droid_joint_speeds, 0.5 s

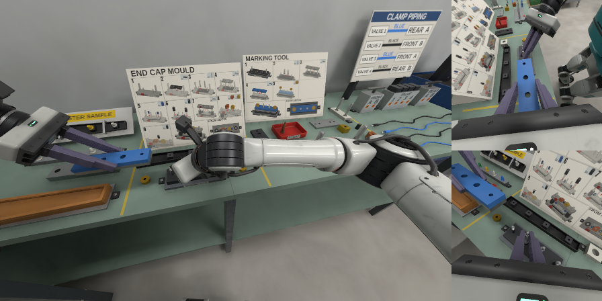R joints 78 12 -85 110 -136 68 56, 461 144 64, 49 51 -71, 72 -69 0, 11. L joints 67 88 -60 104 -50 75 -63, 416 313 132, 17 -68 -71, -97 -24 0, 46. Torso joints 336. Base. Head 2 44. Camera 152 3 429, 72 2 -70, 4 -100 0

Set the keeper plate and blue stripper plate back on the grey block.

[-0.04, 0.00, -0.03, -0.01, -0.05, -0.02, 0.01, 1.00, 0.00, 0.00, 0.00, 0.00, 0.00, 0.00, 0.00, 0.72, 0.000, 0.000, 0.000, 0.000, 0.00, 0.00]
